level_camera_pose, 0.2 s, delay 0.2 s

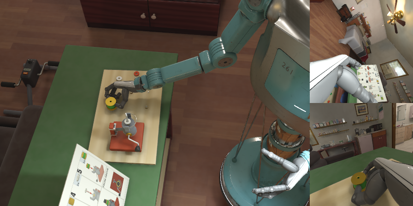R -257 1325 865, -57 59 -58, -71 0 70, 21, tips 16 21 107, 17 70 108, 6 44 66. L 252 1068 444, -97 -17 20, 24 -37 90, 96, tips 15 12 123, 21 -106 124, 4 -106 125. Camera 2159, -5 84 54, 100 6 0
R436831466443559442429500570021t500500500i500500500m500500500 L563767361403483520524463590096t500500500i500500500m500500500

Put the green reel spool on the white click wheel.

R437811465443559442429500570006t500505498i501493497m500500497 L563767361403483519524463590096
